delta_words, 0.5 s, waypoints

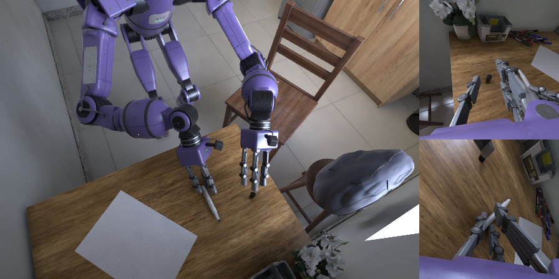R 32 748 231, 30 74 -60, -38 -48 -79, 12. L 189 696 235, 1 60 -80, -90 -34 -26, 43. Camera 776, 5 88 48, 100 -6 0

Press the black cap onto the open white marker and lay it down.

R up 5 tipaway 0 open 16 L right 0
